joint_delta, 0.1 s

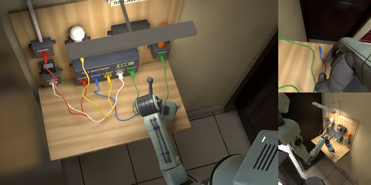R joints 14 5 114 -27 -112 117, 493 -199 997, 45 -2 -89, -65 -69 -31, 25, tips 22 25 129, 22 87 130, 8 52 90, -13 49 80. Torso joints 789. Base. Camera 134 317 2405, 29 -32 -90, -64 -76 7

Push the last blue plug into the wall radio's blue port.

R511503443405505477501t500500500i500500500m500500499r500500499 B500500500
